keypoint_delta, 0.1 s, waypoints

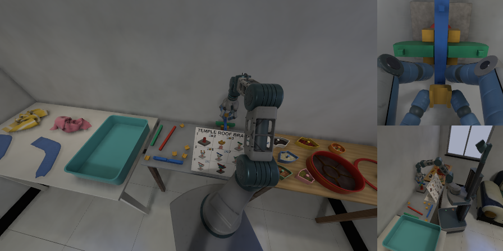R 269 620 648, 0 100 4, -59 -3 81, 38, tips 0 -25 155, 21 0 154, 0 31 157, -31 0 157. Base. Head -15 48. Camera 1552, 0 74 67, 100 0 0

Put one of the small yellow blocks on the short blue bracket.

R500508498491500514510501487t500500500i499500499m500491497r509500497 B500500500 E503500
